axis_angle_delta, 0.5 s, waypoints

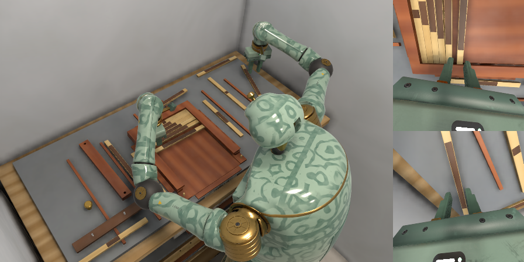R 433 -599 96, 0 -1 -100, 68 73 0, 30. L 564 -13 96, 0 -15 -99, -84 53 -8, 24. Base. Camera 41 663 1137, 31 -58 -76, -85 -52 5

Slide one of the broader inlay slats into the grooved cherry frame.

right position: 0.0 0.0 0.0
left position: 3.4 4.7 0.0; rotation: 0.19 -0.04 -0.98 32.9
